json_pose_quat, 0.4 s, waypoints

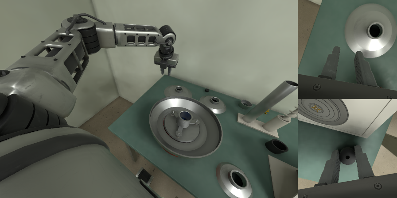R 294 -722 17, 13 6 -99, 48 -88 0, 26. L 586 262 189, 34 6 -94, 17 -98 0, 27. Base. Head 35 45. Camera 107 47 489, 58 41 -71, 57 -82 0
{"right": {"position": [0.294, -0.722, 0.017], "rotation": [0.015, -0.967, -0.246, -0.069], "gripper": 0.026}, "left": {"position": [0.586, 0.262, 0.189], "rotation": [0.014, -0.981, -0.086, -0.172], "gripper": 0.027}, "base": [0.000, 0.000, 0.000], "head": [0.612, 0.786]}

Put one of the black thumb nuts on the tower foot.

{"right": {"position": [0.294, -0.713, 0.051], "gripper": 0.000}, "left": {"position": [0.585, 0.262, 0.189], "rotation": [0.016, -0.981, -0.086, -0.173]}}
